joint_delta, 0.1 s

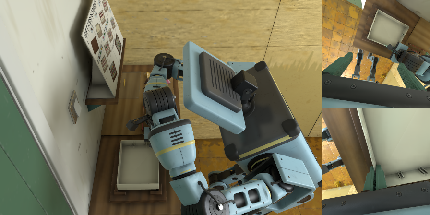R joints 129 25 -92 111 95 -89 -1, 444 -62 81, 0 -1 -100, 100 -6 0, 3. L joints 151 29 -71 91 -61 110 -99, 451 112 371, 3 -16 -99, 11 -98 16, 110. Torso joints 310. Camera 473 722 1150, -4 -69 -72, -100 7 -1

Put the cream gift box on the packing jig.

R497497496500491502508497
